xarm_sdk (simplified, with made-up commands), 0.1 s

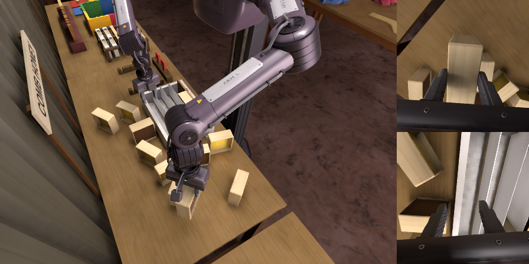R 405 -76 167, 0 0 -100, -100 -9 0, 49. L 531 445 255, 1 1 -100, 57 -82 0, 45. Base. Camera 683 703 908, -37 -51 -78, -82 58 1
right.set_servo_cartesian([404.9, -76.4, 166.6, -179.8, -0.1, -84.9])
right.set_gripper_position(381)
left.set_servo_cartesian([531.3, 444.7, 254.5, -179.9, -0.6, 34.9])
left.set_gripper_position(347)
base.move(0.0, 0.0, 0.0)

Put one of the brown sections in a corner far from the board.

right.set_servo_cartesian([445.0, -106.8, 166.8, -179.9, 0.0, -74.3])
right.set_gripper_position(506)
left.set_servo_cartesian([514.0, 398.0, 255.9, -180.1, 0.0, 40.9])
left.set_gripper_position(271)
base.move(0.2, 0.0, 0.0)
